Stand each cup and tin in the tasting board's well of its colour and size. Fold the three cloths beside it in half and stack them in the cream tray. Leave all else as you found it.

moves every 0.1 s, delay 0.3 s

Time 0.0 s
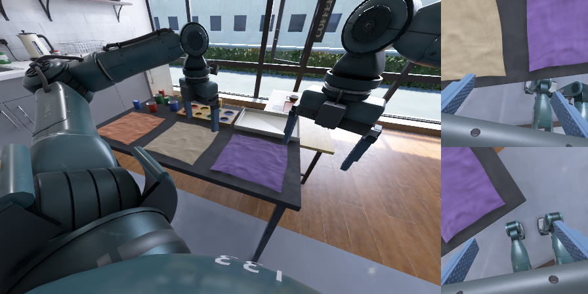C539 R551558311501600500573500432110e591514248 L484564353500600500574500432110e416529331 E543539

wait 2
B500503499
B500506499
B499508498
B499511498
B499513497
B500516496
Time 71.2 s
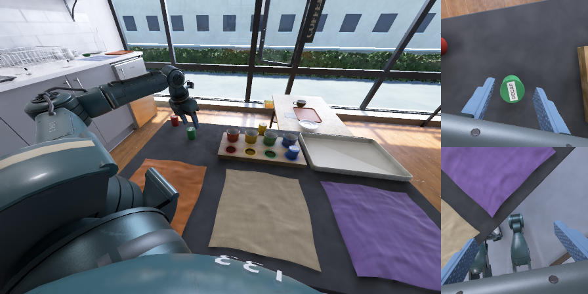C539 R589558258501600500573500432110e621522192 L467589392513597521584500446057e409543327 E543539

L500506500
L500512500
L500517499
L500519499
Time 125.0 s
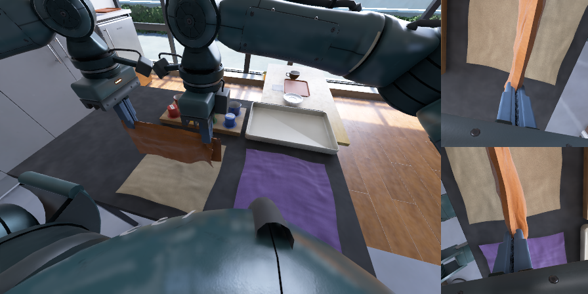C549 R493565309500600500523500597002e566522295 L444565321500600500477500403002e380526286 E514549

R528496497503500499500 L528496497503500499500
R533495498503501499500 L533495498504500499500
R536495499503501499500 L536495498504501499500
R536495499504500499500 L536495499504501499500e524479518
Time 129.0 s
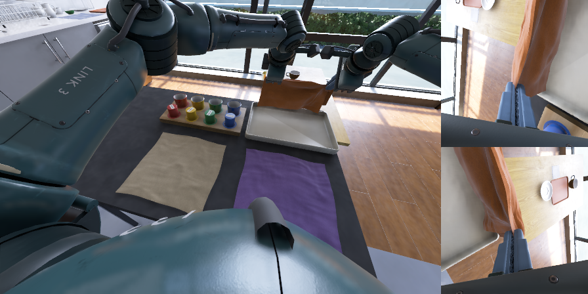C549 R595565375516576562518436574002e615535272 L547565388516577562481564426002e472518317 E514549

hold
hold
hold
R500501500 L500501500
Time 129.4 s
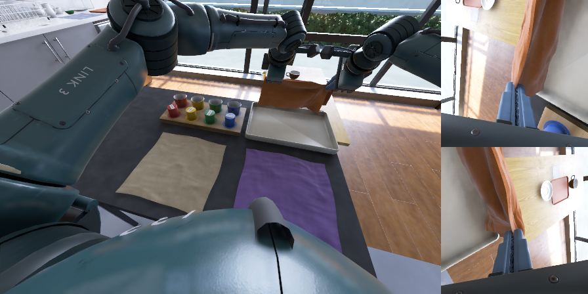C549 R595565375516577562518436574002e615535272 L547565388516577562481564426002e472518317 E514549

R500503499 L500503499
R500506498 L499506498
R500509497 L499508498
R499512496 L499511496
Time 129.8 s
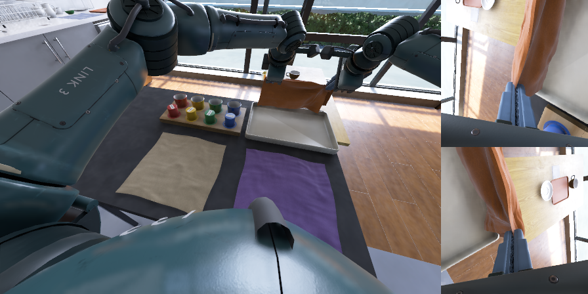C549 R595566375516577562518436574002e615535272 L547566387516577562481564426002e472518318 E514549

R498513494 L498513494501500500500
R498513493501500501500 L497514493
R498513492 L498513492
R498512491501500500500 L498512490501500500500
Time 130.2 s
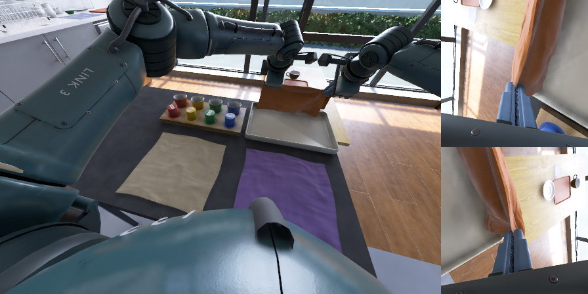C549 R595570374516577562518436574002e616537271 L546570386516577562481564426002e471519318 E514549

R498511490 L497512490
R497511489501500499500 L497511490501500499500e496496501
R497511489502500499500 L497511489501500499500
R497510489 L497510489
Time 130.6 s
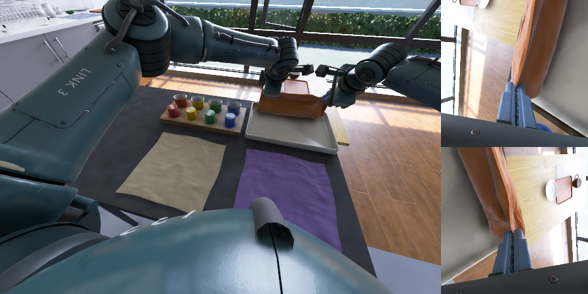C549 R594576370515576563519435573002e618540268 L545575382516575564481566427002e469520319 E514549

R497511489501500500500 L497511489501500500500
R498511489501500500500 L497511489502500500500
R498510489501500500500 L497510489
R497510489501500500500 L497510489501500500500
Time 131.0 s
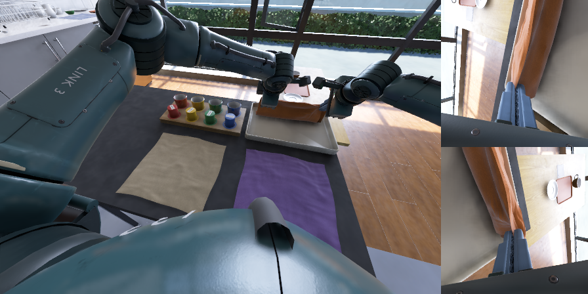C549 R593581365516574565518433572002e621542264 L544581377517574565482567428002e467519320 E514549

R497510489502500499500 L496511489
R497510489 L496510489501500500500
R497510489501500500500 L497510488502500499500
R497510489501500500500 L497510488
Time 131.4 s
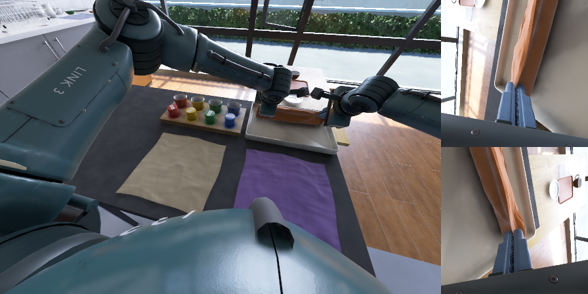C549 R591586360516573566518432571002e623545261 L543585373517573566482569430002e465519320 E514549

R498510488502501499500 L497510489501499500500
R497510488 L497510489e502499499
R497509488501500500500 L497510488501500500500e501499499
R497509488 L497509487
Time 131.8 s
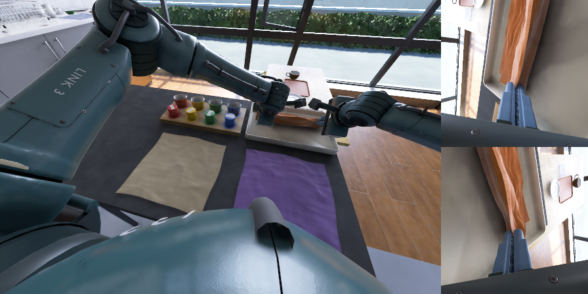C549 R590590355517571568518430569002e625547258 L541590367517571568483570431002e464520320 E514549

R497509488501500500500 L496508488501500500500
R498507490 L497507490
R498505492e502499496 L498506492
R499504495 L498504495
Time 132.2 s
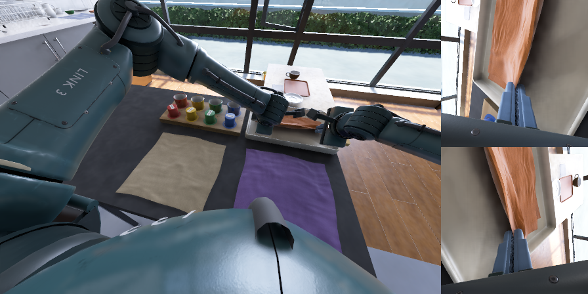C549 R589594350517570569518429568002e627549254 L540594362517570569483571432002e465520320 E514549

R499502497 L499503497
hold
L500500500501500500500
hold
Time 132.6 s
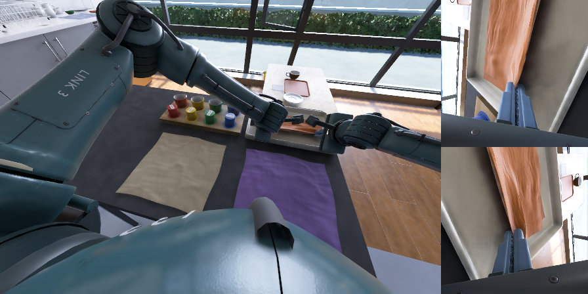C549 R588596347517570569518428568002e628549252 L539596359517570569483571432002e465520320 E514549

hold
R501499501500500500512 L500499501500500500512
R501498502500500500520 L500498502500500500520
R501498502 L500497502
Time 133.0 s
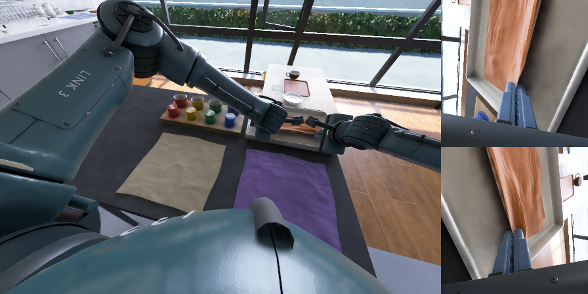C549 R588596347517570569518429568002e628549252 L539596359517569570483572433002e465521320 E514549

R500498502 L501497502
R500496500 L500497500
R499495498 L499496497
R499494495 L499494495
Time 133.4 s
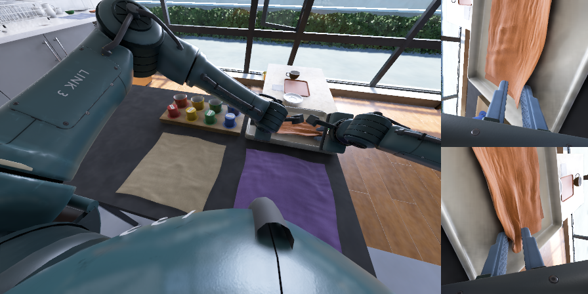C549 R588596347517570569518429568022e628549252 L539595359517569570483572433022e465520320 E514549

R498493493 L498492493
R498491491 L498491491
R497490490 L498490490
R497489489 L497490490e498489497
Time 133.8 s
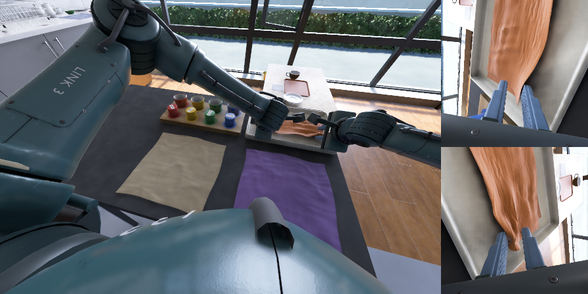C549 R588593346517570569518429568022e628548252 L539593358517569570483572433022e464519320 E514549

R498489490 L497489490
R498489490 L497490489
R497491491 L498491490
R498495494 L499494495
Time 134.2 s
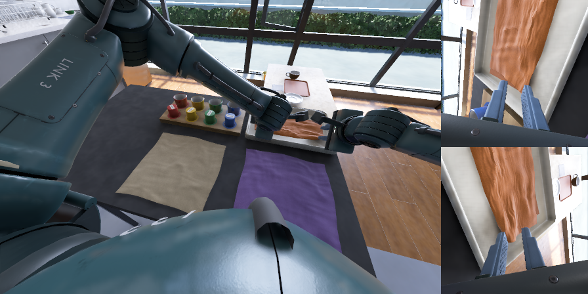C549 R587589341517570569518429568022e629547249 L538589354517569570483572433022e463515319 E514549

R500499498500500499500 L500498499
hold
hold
R500500502499500501500
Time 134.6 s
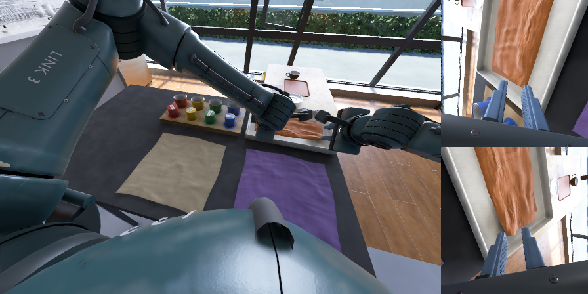C549 R586586338517570569518429568022e630545247 L537585350517569570483572433022e462512318 E514549

R501500504498500501497
R502501507496500501500
R502501510494500501495
R503501513491500502500
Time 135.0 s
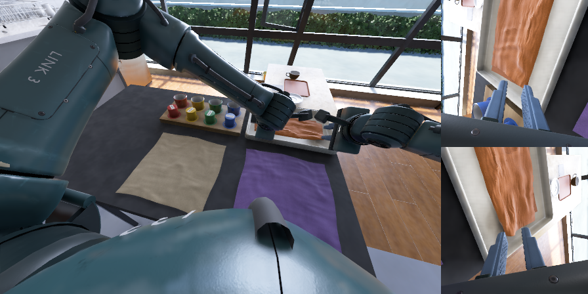C549 R586586339517571569518429568022e630545247 L537585350517569570483572433022e462512318 E514549

R504502516489500503497
R504502517488500503500
R504501516488500503500
R504502515489500503500
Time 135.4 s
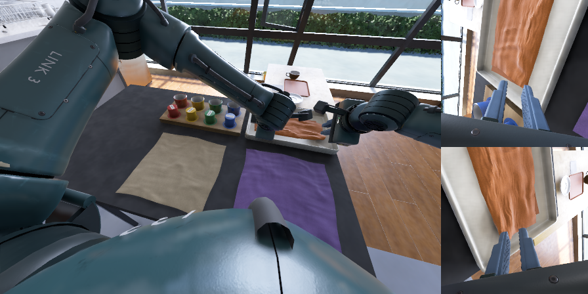C549 R587586343515578560519438576011e628544252 L537585350517569570483572433022e462512318 E514549

R504503514489500503496
R503503514489500503500
R503503514489500503500e485494522
R504505514488500503500
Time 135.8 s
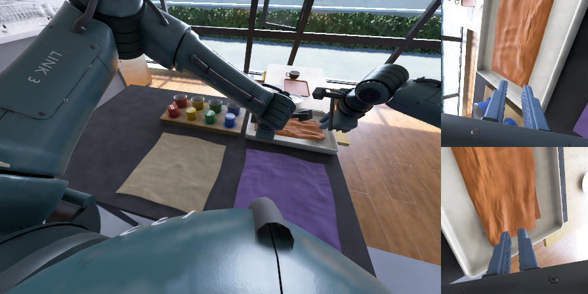C549 R589587350511589545522454586007e623542261 L537585350517569570483572433022e462512318 E514549

R504506513488500503495
R503509513489500503500
R503512512490500503500
R503515509493500502500
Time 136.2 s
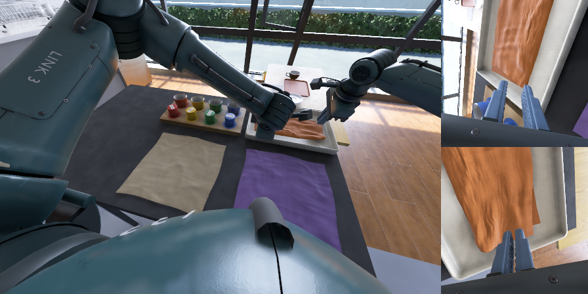C549 R590589357507596528524471593001e616541270 L537585350517569570483572433022e462512318 E514549

R502517506497500500500
R501514503499500500500
R501509501
hold
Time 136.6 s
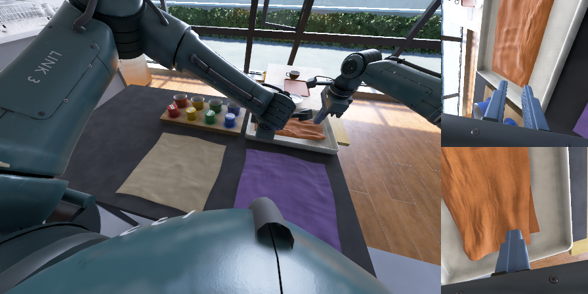C549 R591594361503599515524485596000e608542279 L537585350517569570483572433022e462512318 E514549

R500501500
hold
hold
R500502500
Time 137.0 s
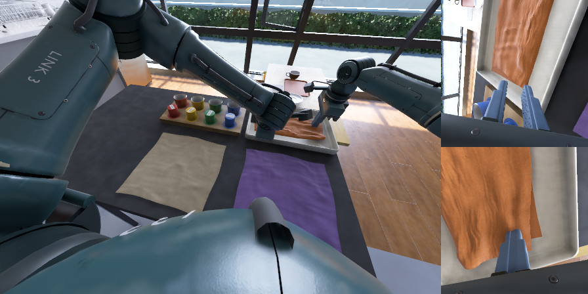C549 R592598362503599515524485596000e606544280 L537585350517569570483572433022e462512318 E514549

R500504500
R500505500
R500504500
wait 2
R500503501
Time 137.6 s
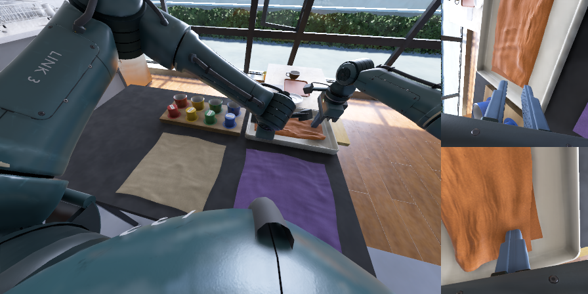C549 R592599362503599515524485596000e606545280 L537585351517569570483572433022e462512319 E514549

R499502503
R498502505
R498502505 L500500500
R499502504
R499502504
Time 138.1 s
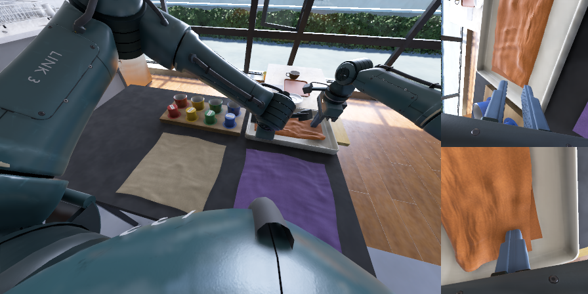C549 R591599363503599515524485596000e606545281 L537585350517569570483572433022e462512319 E514549

hold
hold
hold
R502502499
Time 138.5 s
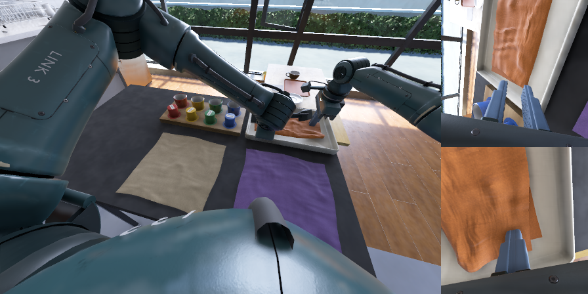C549 R591599365503599515524485596000e604545282 L537585350517569570483572433022e462512319 E514549

R503502497
R503502496
R503502496
hold
R502502499
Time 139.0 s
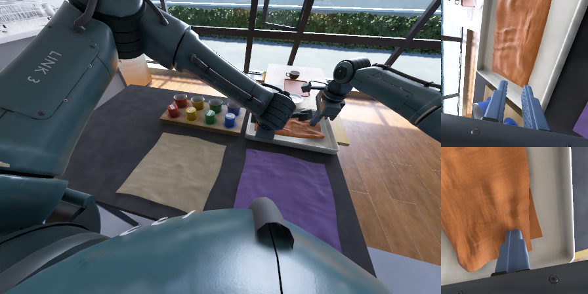C549 R591599364503599515524485596000e604545282 L537585350517569570483572433022e462512318 E514549

hold
hold
R501499499 L500499499499500500500
R501494500 L499498497498500500500
R501485500499500499500 L498495493496500501500
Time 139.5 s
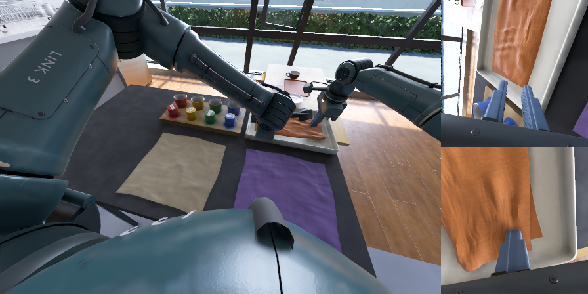C549 R592599363503599515524485596000e605545281 L537585350517569570483572433022e462512318 E514549

R499478498499500499510 L497492489494500502506
R496474489499501500508e509486494 L495493485491500502500
R494473479499501500514e516485486 L493495482489500502505e495496499
R492478470499500500500e520489481 L493496482490500503500e493494498
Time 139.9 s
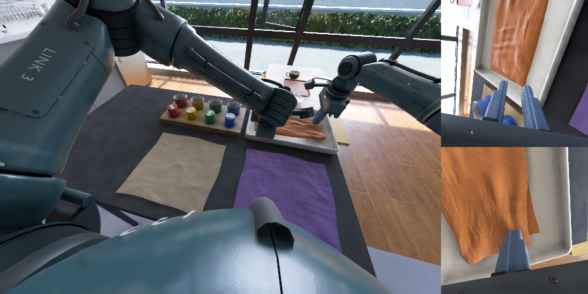C549 R592594363504599514524486596000e605543281 L536583348517573567482569430023e461511318 E514549

R489485464498500500519 L493498483491500503507
R488490462498500501500 L493499482490500502500
R488495461498500501511 L492499481490500502505
R488498460497500501500 L492500480490500503500
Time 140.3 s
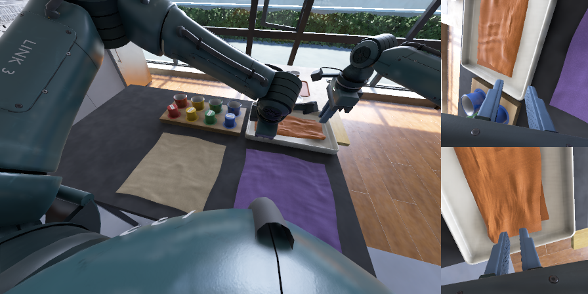C549 R589584352504599513525487596020e611538276 L534581340514582555480557420037e458508318 E514549

R487499460496500501509 L491500480489500503500
R487499461496500501500e512496482 L491501479489500503500
R487499461497500501503e512496481 L492501478490500503500
R487499460497500501500 L492501476489500503500
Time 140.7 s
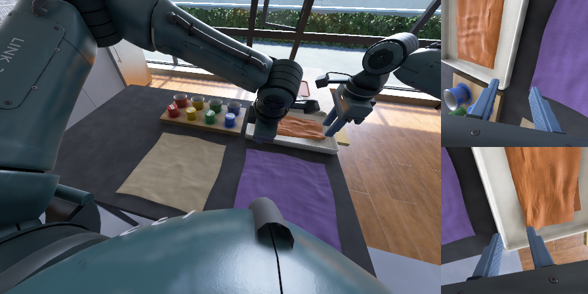C549 R584582335503599510525490596040e620537267 L530581332511590541478543412045e454508318 E514549

R487500460497500501500 L491502476489499503500
R487502461497500501500 L491503475489499503500e497501501
R487503461497500501500 L491504474490500503500
R487504461497500501500 L491504474490500503500
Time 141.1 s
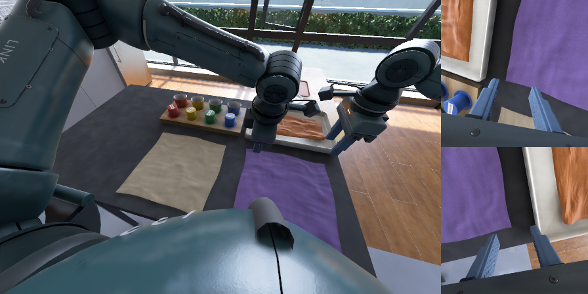C549 R578581317502600506525494597046e625536258 L527581322507596526476527407045e452509319 E514549

R488505462497500501500 L491504474489500503500
R490505468 L493504477491500502500
R492505475498500501500 L495503482493500502500
R495503483 L496502488495500502500
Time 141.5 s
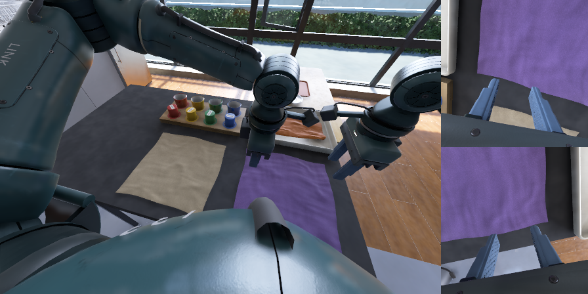C549 R572583300501600502525498597046e629537251 L523583310503599510476510404045e450510319 E514549

R497502490 L498502492497500501500
R498501496 L499501496
R500500499
hold
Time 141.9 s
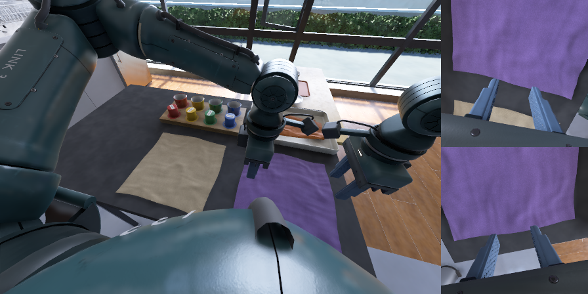C549 R570585290500600500525500597046e630538247 L520584303500600500476500403045e450513320 E514549

hold
R500502500 L500502500
R500504500 L500504500
R500508499499499500500 L501508500e503501500
R500511498 L501512500e504503501
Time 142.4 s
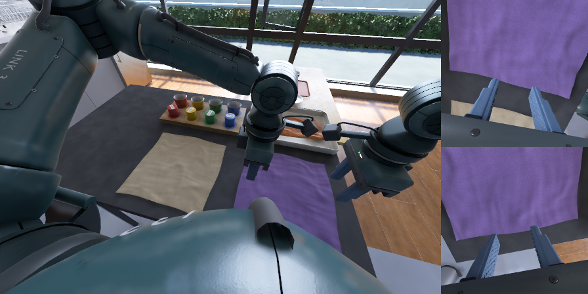C549 R569585289500600500525500597046e631539246 L520584302500600500476500403045e450513320 E514549

R500516498 L501516500e504506502
R501519499 L501519499
R501520499 L501520499
R500520499 L500520499
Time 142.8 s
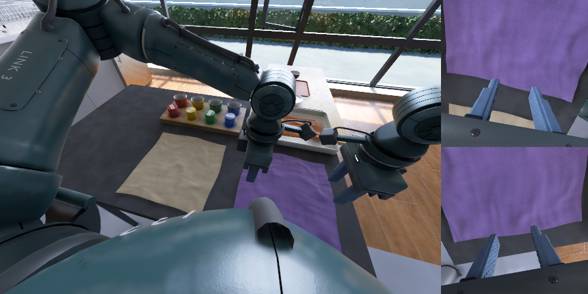C549 R569588289500600499524501597046e631540246 L521588302500600500476500403045e451514321 E514549

R499517500e500504500 L500517500
R500513500e500500500 L500514500
R500508500e501500499 L500509500
R500505500e501502499 L500505500
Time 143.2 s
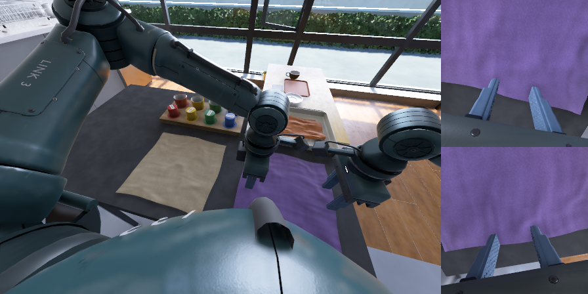C549 R570597288500600499524501597046e631543245 L521596302500600500476500403045e453518322 E514549

Re500501500 L500502500
hold
hold
hold
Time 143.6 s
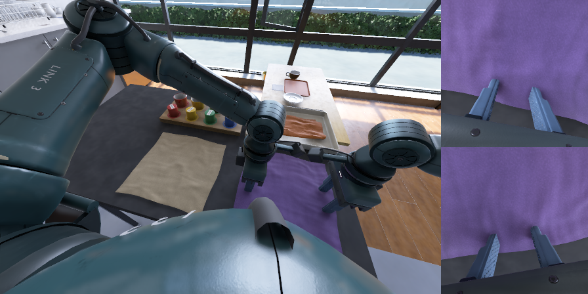C549 R570601289500600499524500597046e631543245 L521600302500600500476500403045e454520322 E514549

R500501500500500500495 L500502500499500500495
hold
hold
R500501499500500501497
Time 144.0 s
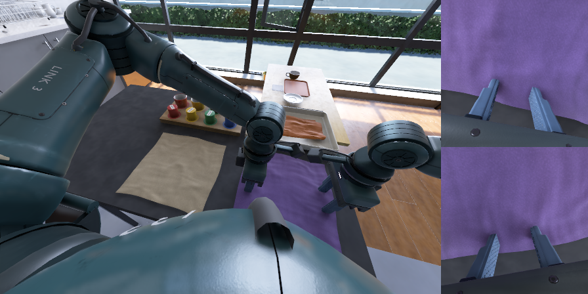C549 R570601289500600500524500597046e631544245 L521601302500600500476500403045e454520323 E514549

hold
R500501500499500500500
hold
R500501500500500500497 L500502499500500500495
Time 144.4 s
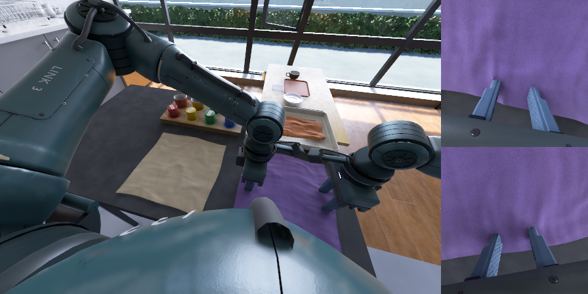C549 R570601289500600500524500597039e631544245 L521601302500600500476500403040e454520322 E514549

hold
R500501499
hold
R500501499499500500494 L500502500499500500494
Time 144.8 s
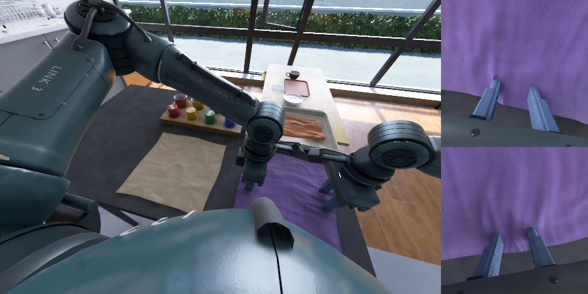C549 R570601289500600500524500597036e631544245 L521601302500600501476501403036e454520322 E514549

hold
R500501500
hold
R500501500500500500495 L499502500500500500495
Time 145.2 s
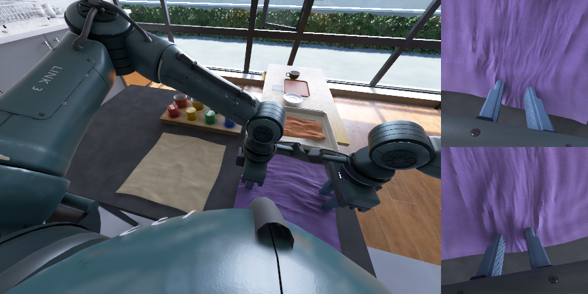C549 R570601289500600500524500597030e631544245 L521601302500600500476500403030e454520323 E514549

hold
hold
hold
R500501500499500500494 L499502499499500500495
hold
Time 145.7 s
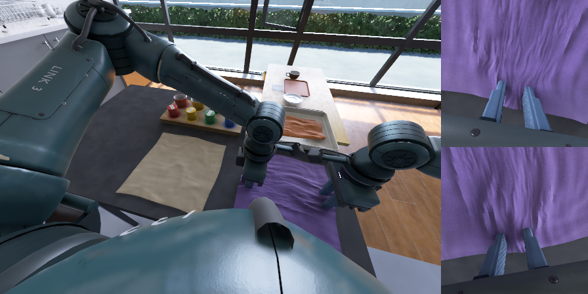C549 R570601289500600500524500597025e631544245 L521601302500600501476501403025e454520323 E514549

hold
hold
R500501500500500500495 L499502499500500501494
hold
hold
